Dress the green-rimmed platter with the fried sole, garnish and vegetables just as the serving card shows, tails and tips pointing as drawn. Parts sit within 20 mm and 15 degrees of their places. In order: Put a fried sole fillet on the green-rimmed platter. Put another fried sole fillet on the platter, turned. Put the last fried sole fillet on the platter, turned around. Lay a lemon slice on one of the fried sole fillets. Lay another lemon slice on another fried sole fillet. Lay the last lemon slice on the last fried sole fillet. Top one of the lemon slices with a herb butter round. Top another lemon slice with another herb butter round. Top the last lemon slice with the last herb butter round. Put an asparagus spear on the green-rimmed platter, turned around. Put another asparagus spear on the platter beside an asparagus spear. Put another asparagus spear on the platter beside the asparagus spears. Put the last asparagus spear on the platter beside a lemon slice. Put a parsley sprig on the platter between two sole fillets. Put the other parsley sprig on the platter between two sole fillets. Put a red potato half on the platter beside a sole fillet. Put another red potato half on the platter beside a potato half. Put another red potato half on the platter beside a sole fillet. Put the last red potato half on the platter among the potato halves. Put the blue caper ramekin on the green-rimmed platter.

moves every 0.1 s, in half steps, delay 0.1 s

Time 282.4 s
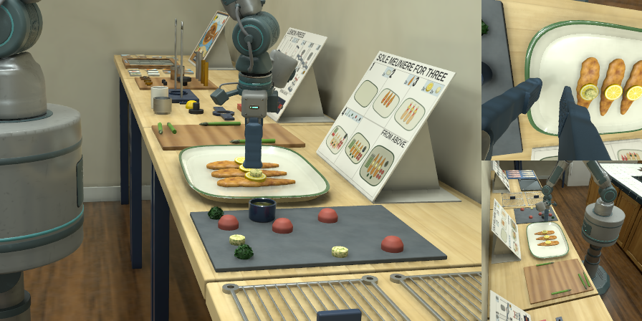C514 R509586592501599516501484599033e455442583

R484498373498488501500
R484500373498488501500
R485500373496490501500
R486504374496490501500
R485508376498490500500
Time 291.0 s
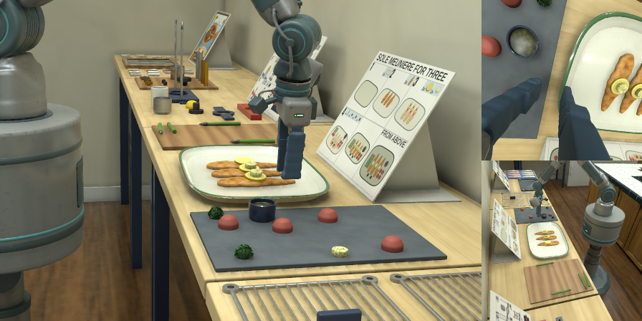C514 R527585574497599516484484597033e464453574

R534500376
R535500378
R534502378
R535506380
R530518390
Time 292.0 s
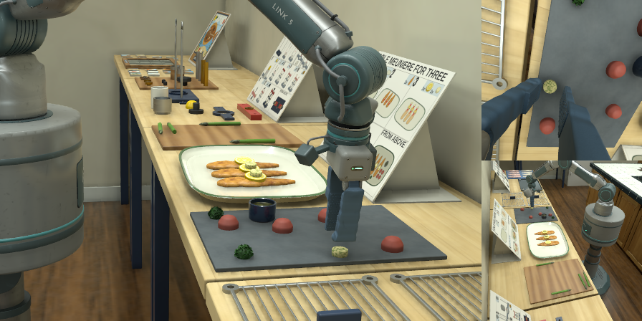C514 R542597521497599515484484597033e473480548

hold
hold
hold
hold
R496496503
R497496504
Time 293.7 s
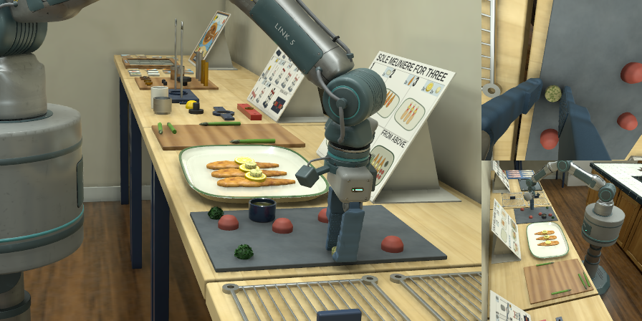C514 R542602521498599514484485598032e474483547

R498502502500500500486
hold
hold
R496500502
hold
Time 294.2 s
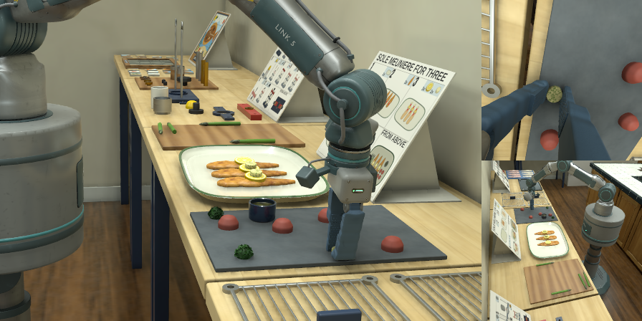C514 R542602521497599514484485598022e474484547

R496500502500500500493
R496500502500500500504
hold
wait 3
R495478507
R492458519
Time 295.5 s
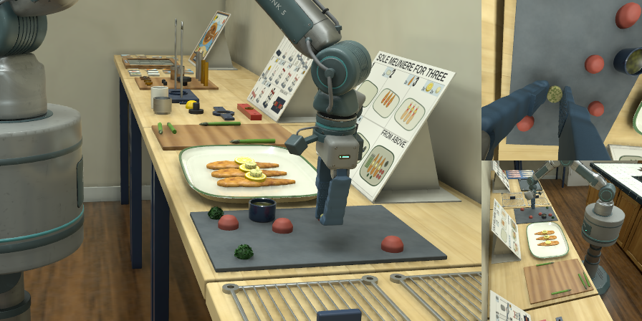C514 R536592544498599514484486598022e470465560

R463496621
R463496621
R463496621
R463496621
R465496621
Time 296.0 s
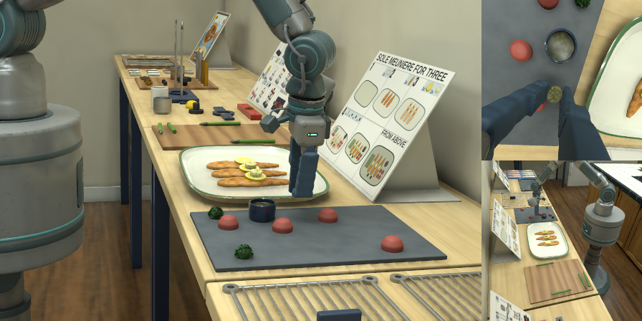C514 R528592573498599514484486598022e467455578

R465498621
R465498621
R465498621
R465496621
R463496621
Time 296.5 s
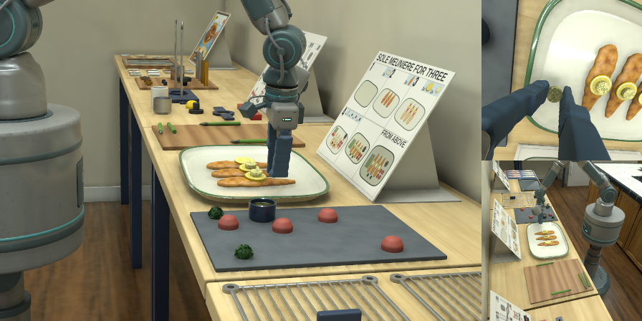C514 R519592606498599514484486598022e463451596

R463496621
R465498623
R467500620
R468500612
R470502600
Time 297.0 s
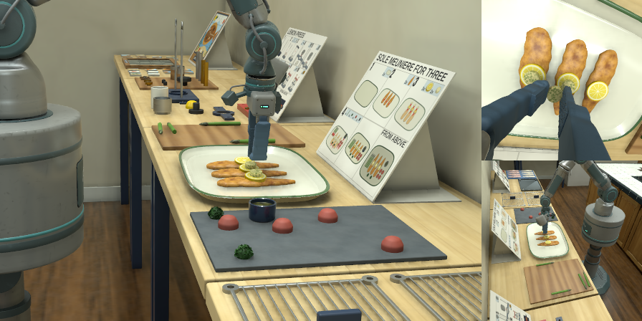C514 R509592642498599513484486598022e459450615

R475506583
R481512564
R490520535
R497524510
R500514498
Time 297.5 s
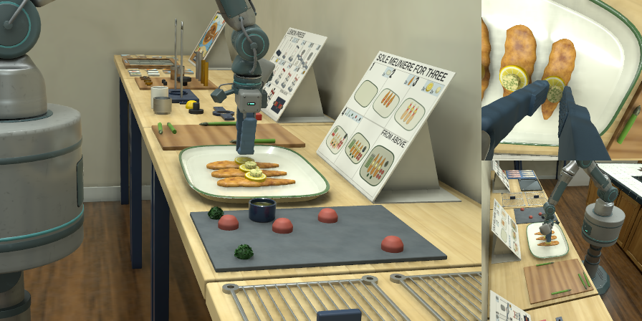C514 R505597656497599514484486598022e459453624

R500502498
R498498498
hold
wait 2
R500498496
R499498494
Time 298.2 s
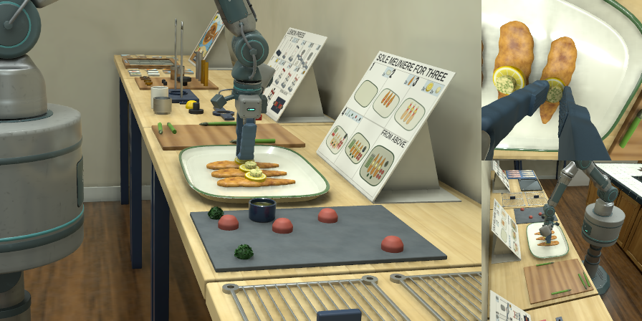C514 R505597656498599514483485598022e459454624

hold
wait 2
R498498498500500500510
R498496498500500500507
hold
hold
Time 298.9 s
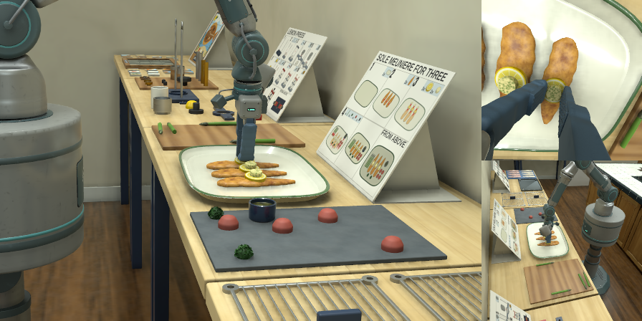C514 R505597655497599514484486598030e459454624

hold
hold
R500488502500496500500
R498472504500488502500
R499466512499474508500
R502472522497456512500
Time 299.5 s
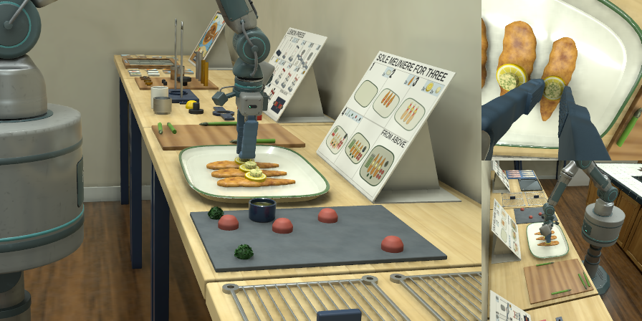C514 R505594656495599514477485596029e458453624

R502480530494442516500
R503486532490436517500
R503488531488434518500
R503490531487432516500
R504492530485432514500
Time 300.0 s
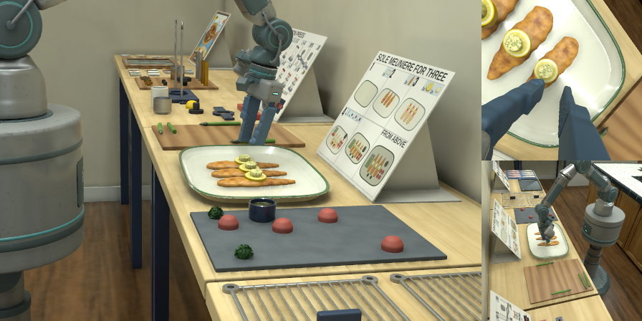C514 R507589665476597494427485566029e461462633

R507494528483434512500
R508494528482434510500
R509494528482434506500
R510496529481434504500
R509496529479432502500
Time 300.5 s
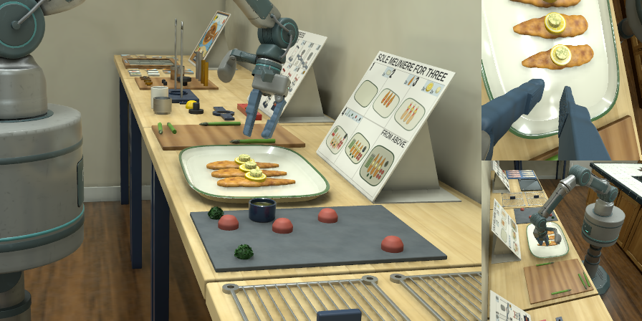C514 R509588673479592466403485518029e460475648

R512496528479432499500
R514496531479434497500
R514496530480434494500
R516496532481432491500
R516496533482432489500
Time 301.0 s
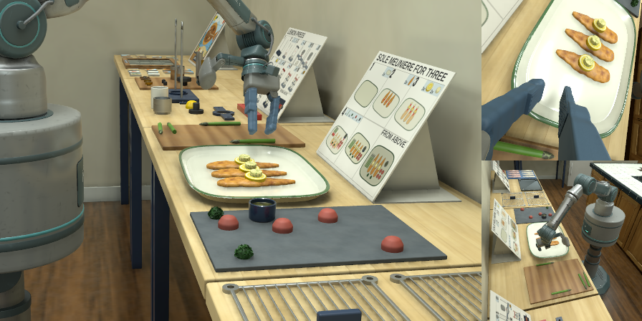C514 R513588682511583445410485460029e452480660

R516496535484434487500
R516496537486432485500
R516496538488432483500
R516498538490434482500
R515500539493434480500
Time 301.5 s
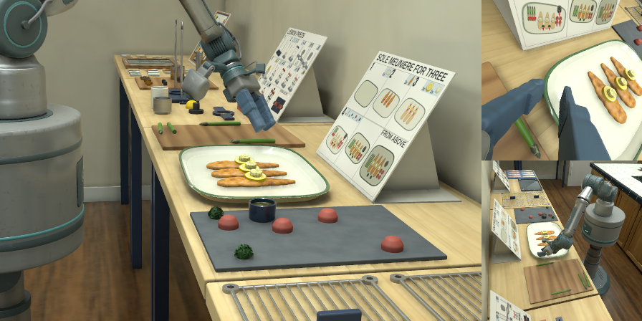C514 R519588694558569458454485412029e442476666

R514500540493432481500
R513502540496434480500
R511504539499440482500
R507508533502448486500
R505512524502458488500
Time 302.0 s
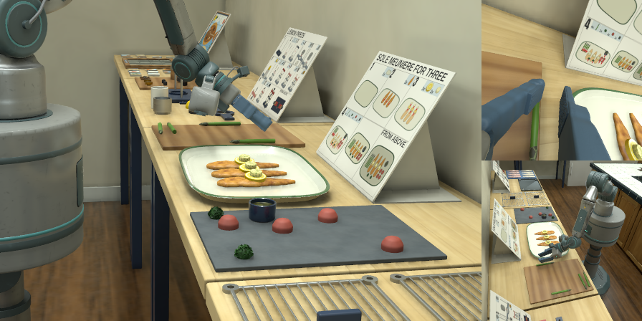C514 R523589705583556497508484402029e440472665

R503520516502468492500
R501518508503482494500
R500506502
R498498500500498500500
hold
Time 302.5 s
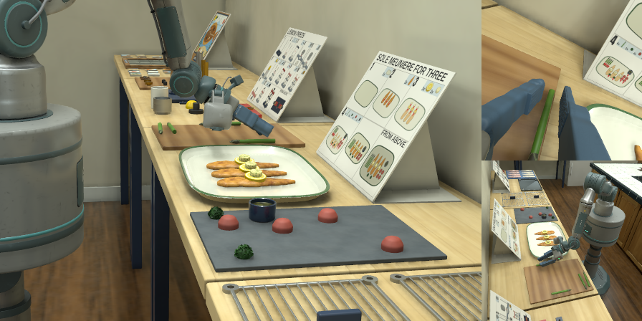C514 R523593709584552511523484404029e442475665

hold
hold
R504500501502502498490
R509504506
R507514506
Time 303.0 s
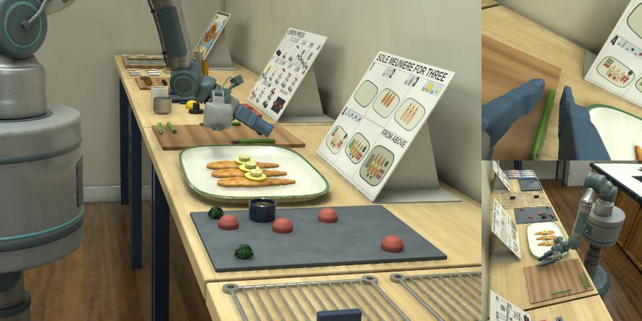C514 R524594709585552511522485404027e442476665

R502520500
R498518498500500500500
R498514498
R498506498
hold
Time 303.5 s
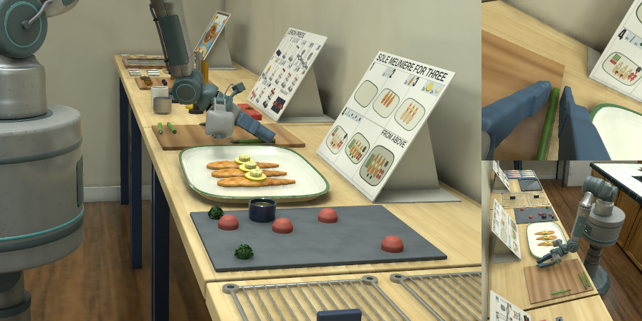C514 R524598710585552511522485404018e443480667

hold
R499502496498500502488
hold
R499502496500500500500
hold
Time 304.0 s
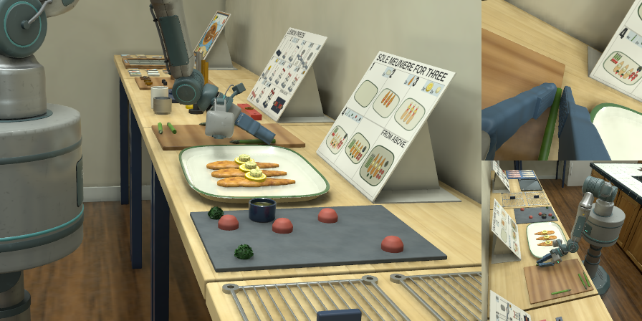C514 R525598710585552511522485404010e443480667

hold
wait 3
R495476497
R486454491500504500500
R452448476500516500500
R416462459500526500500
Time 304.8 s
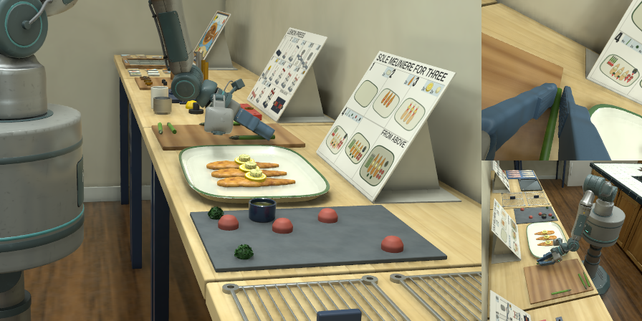C514 R522592708585552509519485403010e439473666

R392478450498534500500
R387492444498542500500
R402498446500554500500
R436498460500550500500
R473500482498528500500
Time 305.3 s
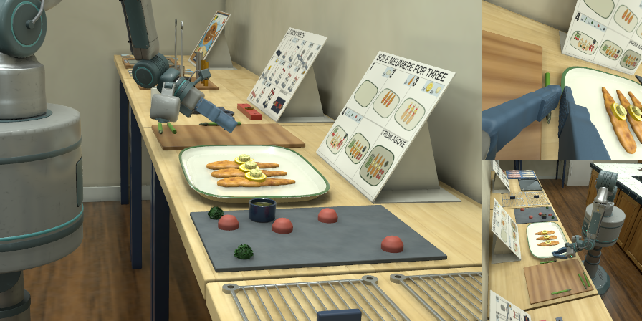C514 R496589696582552478483486403003e425470672

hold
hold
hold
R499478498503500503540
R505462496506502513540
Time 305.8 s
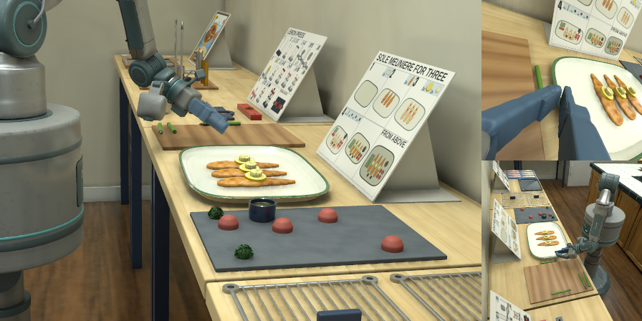C514 R495589695580552471476484404003e424470672

R514464492512506530540
R523478492519508547540
R527490494525506555540
R528496496527506561533
R527498498527506561500
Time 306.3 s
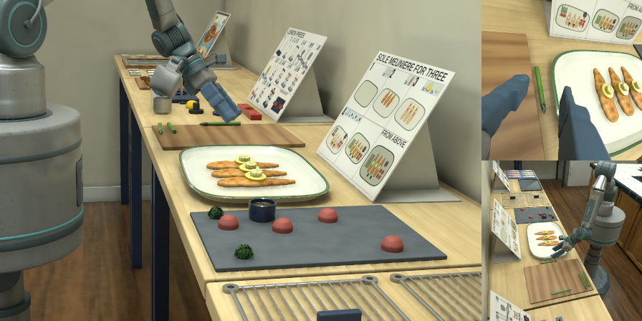C514 R500583693554581478475490404074e434456656

R527500498527504557500
R525500498525502551500
R518498498521502546500
R512498498517500537500
R508500500514500525500
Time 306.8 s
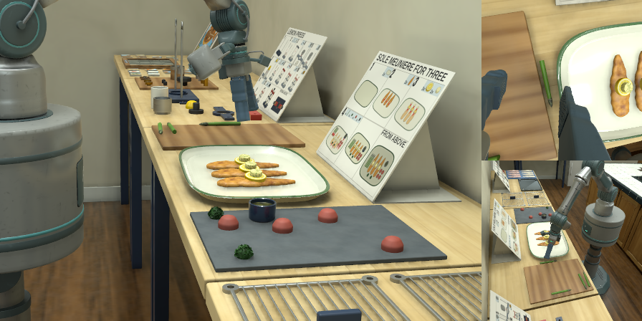C514 R506583693509599496475498403080e448458645

R504498499508500514500
hold
hold
hold
hold
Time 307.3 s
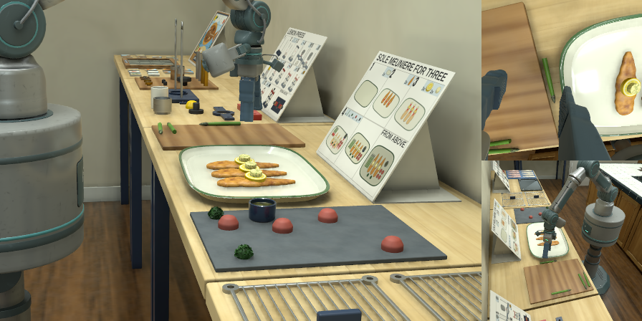C514 R507584693500600500475500403080e451459644

R499498496
hold
R499496496
R499496496
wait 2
R501498494497512497460
R502500491497528495460
R501500489493542492460
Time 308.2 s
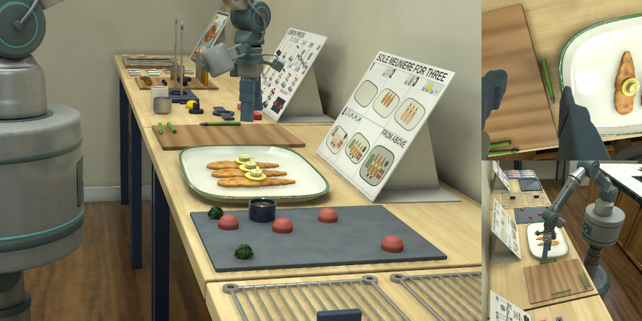C514 R508584693502600499469500405072e450459644

R501500485490552489460
R503502483488560488472
R504502481486566490500
R504502480484568490500
R502502480483566493500
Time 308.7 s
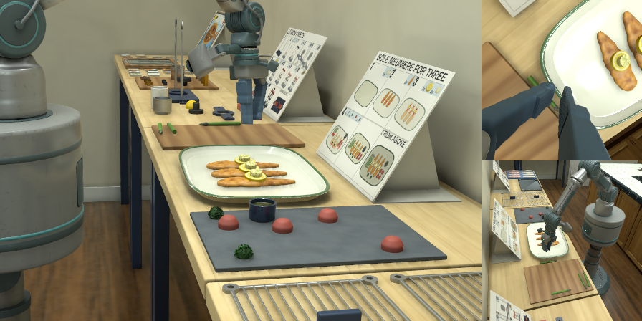C514 R509585689507599485424496435013e450462648

R499502480482566495500
R499500479481566498500
R498502480483566501500
R497502481483566503500
R497502482482566505500
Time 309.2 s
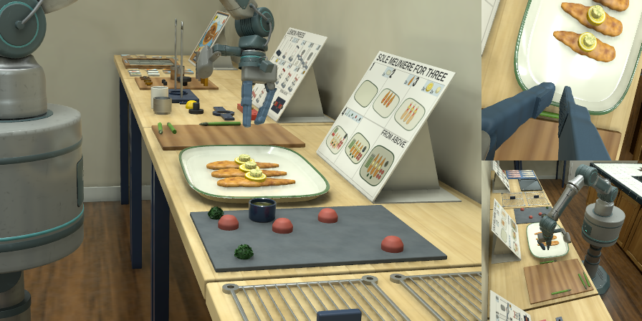C514 R509586684494594467401491494013e455473652

R496502482483566508500
R496502484484566510500
R496502484485566512500
R496504484487566514500
R495504486490566514500
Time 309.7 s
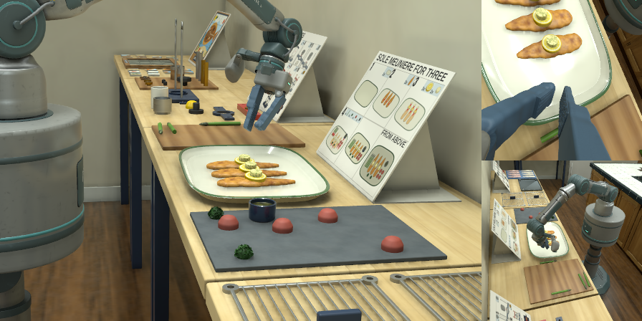C514 R509587680461586467421487560013e466489649

R495504488492564515500
R496504489494562516500
R497506491496556517500
R497506492497546514500
R498510493498534510500
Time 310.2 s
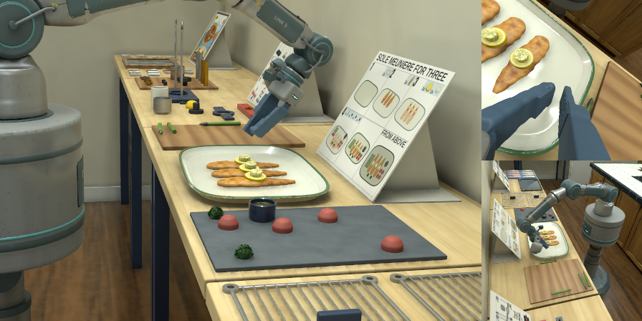C514 R508589678438578489463484591013e475497641

R497514495500524506500
R498508498502514502500
R498500498
hold
hold
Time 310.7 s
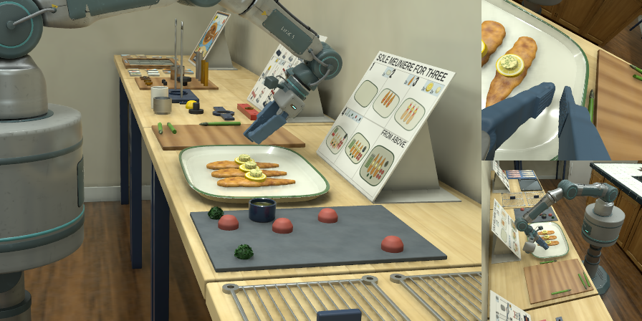C514 R508592678434575499479483596013e476498638

B501501500
B505508500
B512521500
B519534500
B523542500
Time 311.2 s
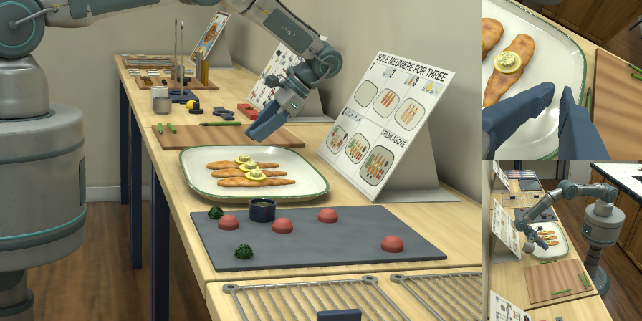C514 R510591684434576499478482596013e479498647

B523542500
B520536500
B514524500
B506511500
hold
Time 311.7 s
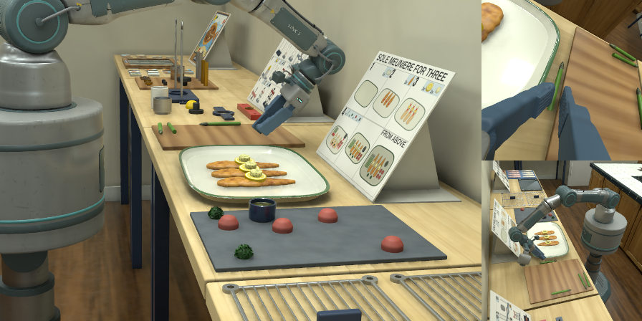C514 R514592705434575498478483596013e482497665

hold
hold
hold
hold
hold
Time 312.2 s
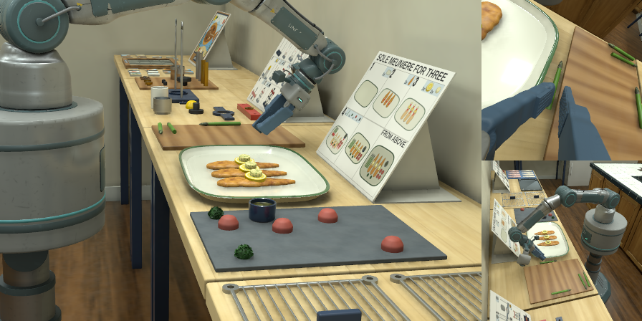C514 R514592705434575499478483596013e482498665

R497498495
R495506493
R495516489
R495520491
R497518495
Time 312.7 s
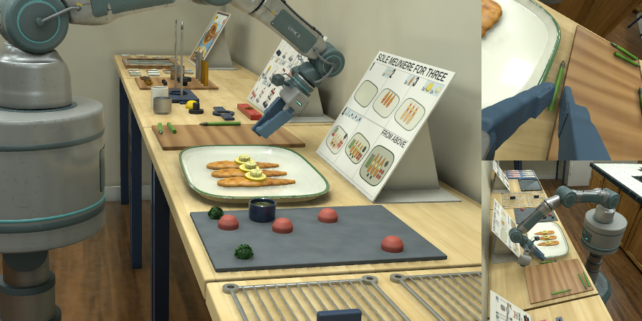C514 R513595703434575499478483596013e482499665

R498514498
R498512498
hold
hold
R498496498
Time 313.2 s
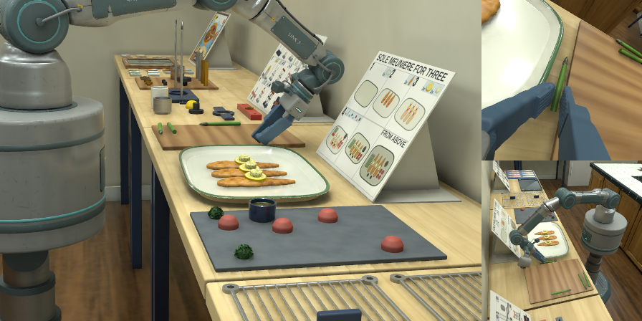C514 R513598703434575499478483596013e483501665

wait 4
R496496499
hold
hold
hold
R498500498
R499504496
